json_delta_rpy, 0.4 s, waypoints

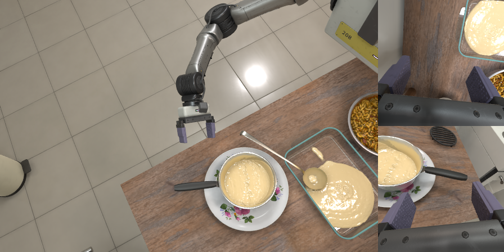R 673 -135 194, 50 76 -42, 84 -29 46, 94. L 305 490 284, 37 6 -93, -19 -97 -14, 94. Camera 818 185 1178, -14 -35 -93, -78 62 -11

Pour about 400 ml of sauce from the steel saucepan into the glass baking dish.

{"done": true}
